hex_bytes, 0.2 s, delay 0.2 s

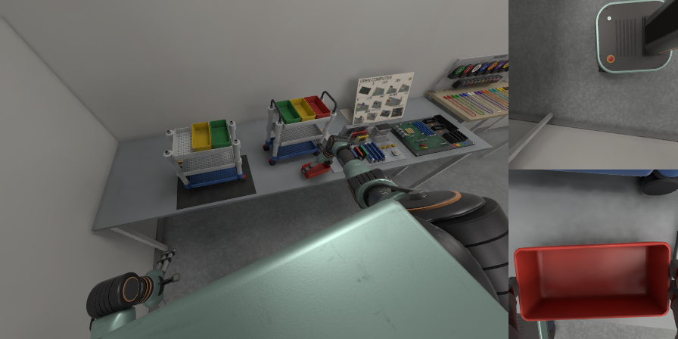R 353 779 562, -7 98 16, 93 0 37, 126, tips 0 -82 141, 12 81 143, -12 82 143. L -270 691 10, 14 99 9, 29 5 -96, 126, tips 0 102 126, 12 -102 129, -12 -101 130. Base. Head -23 55. Camera 827, 0 82 57, 100 0 0

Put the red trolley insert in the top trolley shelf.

85261671688D7BD6930008008008008008008008008008008028057FF800800800000800800800800800800800800800800800800800800
